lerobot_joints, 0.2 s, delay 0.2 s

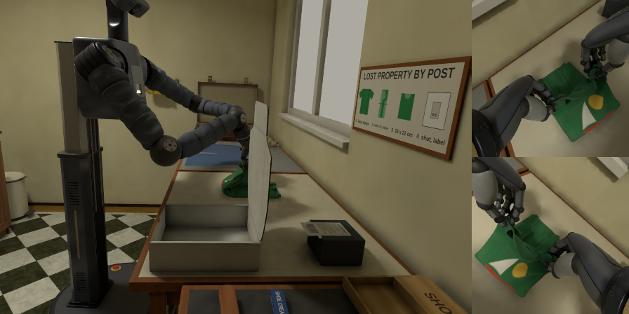R joints 39 13 -46 90 29 -84 35, 547 -13 113, -23 9 -97, 95 26 -20, 0, tips 17 43 122, 22 59 126, 4 57 124, -13 53 122, -27 55 109. L joints 53 42 -68 97 57 -59 49, 544 123 116, -25 -27 -93, -96 17 21, 0, tips 17 -43 123, 21 -58 126, 4 -58 125, -12 -52 122, -28 -54 109. Torso joints 739. Base. Camera 495 -1186 442, 0 97 -23, 100 1 5
{"right_j1.pos": 39.1, "right_j2.pos": 12.7, "right_j3.pos": -45.7, "right_j4.pos": 90.4, "right_j5.pos": 29.3, "right_j6.pos": -83.6, "right_j7.pos": 35.1, "right_grip.pos": 0, "right_thumb_x.pos": 16.9, "right_thumb_y.pos": 43.2, "right_thumb_z.pos": 122.5, "right_index_x.pos": 21.7, "right_index_y.pos": 59.1, "right_index_z.pos": 125.9, "right_middle_x.pos": 4.0, "right_middle_y.pos": 57.1, "right_middle_z.pos": 124.5, "right_ring_x.pos": -12.6, "right_ring_y.pos": 53.4, "right_ring_z.pos": 121.6, "right_little_x.pos": -27.4, "right_little_y.pos": 55.0, "right_little_z.pos": 109.1, "left_j1.pos": 53.2, "left_j2.pos": 42.1, "left_j3.pos": -68.5, "left_j4.pos": 96.9, "left_j5.pos": 57.5, "left_j6.pos": -59.3, "left_j7.pos": 49.0, "left_grip.pos": 0, "left_thumb_x.pos": 16.8, "left_thumb_y.pos": -42.7, "left_thumb_z.pos": 122.8, "left_index_x.pos": 21.0, "left_index_y.pos": -58.3, "left_index_z.pos": 125.7, "left_middle_x.pos": 4.3, "left_middle_y.pos": -57.7, "left_middle_z.pos": 125.0, "left_ring_x.pos": -12.3, "left_ring_y.pos": -52.3, "left_ring_z.pos": 121.8, "left_little_x.pos": -27.9, "left_little_y.pos": -54.3, "left_little_z.pos": 109.3, "t1.pos": 739.1, "forward.pos": 0.0, "left.pos": 0.0, "turn_left.pos": 0.0}

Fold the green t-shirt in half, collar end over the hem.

{"right_j1.pos": 42.5, "right_j2.pos": 9.5, "right_j3.pos": -45.4, "right_j4.pos": 79.3, "right_j5.pos": 30.8, "right_j6.pos": -81.5, "right_j7.pos": 32.1, "right_grip.pos": 0, "right_thumb_x.pos": 16.9, "right_thumb_y.pos": 52.2, "right_thumb_z.pos": 119.5, "right_index_x.pos": 20.3, "right_index_y.pos": 51.2, "right_index_z.pos": 123.1, "right_middle_x.pos": 4.2, "right_middle_y.pos": 55.3, "right_middle_z.pos": 123.6, "right_ring_x.pos": -12.6, "right_ring_y.pos": 53.4, "right_ring_z.pos": 121.6, "right_little_x.pos": -27.0, "right_little_y.pos": 55.6, "right_little_z.pos": 109.0, "left_j1.pos": 54.4, "left_j2.pos": 37.2, "left_j3.pos": -68.2, "left_j4.pos": 85.8, "left_j5.pos": 63.0, "left_j6.pos": -59.3, "left_j7.pos": 42.9, "left_grip.pos": 0, "left_thumb_x.pos": 16.9, "left_thumb_y.pos": -51.8, "left_thumb_z.pos": 119.4, "left_index_x.pos": 20.5, "left_index_y.pos": -49.4, "left_index_z.pos": 122.7, "left_middle_x.pos": 4.5, "left_middle_y.pos": -54.3, "left_middle_z.pos": 123.8, "left_ring_x.pos": -12.3, "left_ring_y.pos": -52.2, "left_ring_z.pos": 121.8, "left_little_x.pos": -27.8, "left_little_y.pos": -54.2, "left_little_z.pos": 109.3, "t1.pos": 739.1, "forward.pos": 0.2, "left.pos": 0.0, "turn_left.pos": 0.0}
